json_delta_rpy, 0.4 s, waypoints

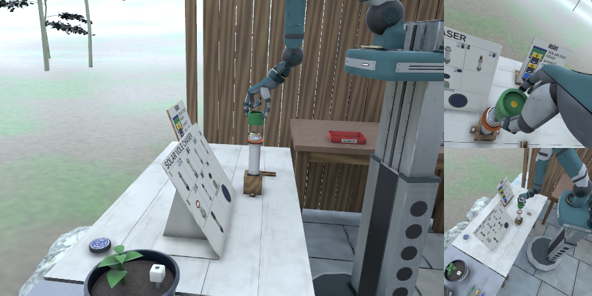R 456 -56 297, 9 27 -96, 82 -57 -8, 34, tips 15 13 124, 15 79 125, 6 45 63. Base. Camera 674 1133 561, -8 -95 -31, -100 8 1

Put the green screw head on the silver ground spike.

{"arm": {"position": {"x": -0.1, "y": 18.4, "z": -12.6}, "rotation": {"roll": 0.0, "pitch": 0.0, "yaw": 2.0}, "grip": 0.20, "thumb": {"thumb_x": 0.7, "thumb_y": 16.8, "thumb_z": -2.1}, "index": {"index_x": 1.5, "index_y": -16.5, "index_z": -2.2}, "middle": {"middle_x": 0.0, "middle_y": 0.1, "middle_z": 0.0}}, "base": {"forward": -0.2, "left": 0.0, "turn_left": 0.0}}
